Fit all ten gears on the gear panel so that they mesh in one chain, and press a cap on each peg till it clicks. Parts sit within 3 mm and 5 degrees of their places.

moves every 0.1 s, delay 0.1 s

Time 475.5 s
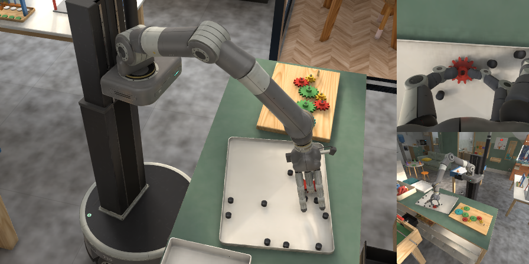C542 R599832546527596493489496401019t500478658i530624657m500520660r470624657e508701569

Rt500503498i500493506m500493496r500493506
Ri500492506r500492506
R500499500t500504498i500492506m500493497r500492506
R500493500i500492506r500492506
R500486500i500492505r500492505
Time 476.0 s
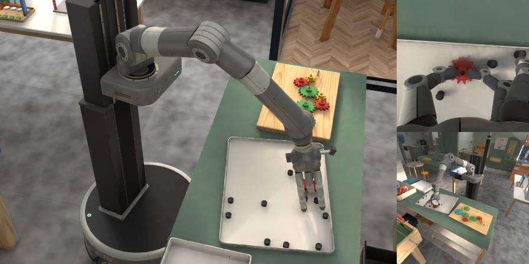C542 R599831546527596493489496401018t500478657i530614665m500518659r470614665e507700569

R500475502t500505498i500492505r500492505
R501468507500499500500i500492505r500492505e489481502
R505464520500497500500i500492505m500493497r500492505e491478508
R507467533500496500500i500492504r500492505
R510476545501495500500i500491504r500491504
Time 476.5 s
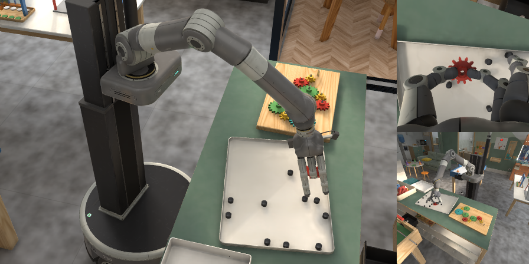C542 R600815555528596494492496400018t500478657i530602673m500519659r470602673e504689574

R512485551501494501500i500493504r500493503
R512493553500494501500
R512496554500494500500
R511498554500494500500e512497520
R512499553500494500500e512499520
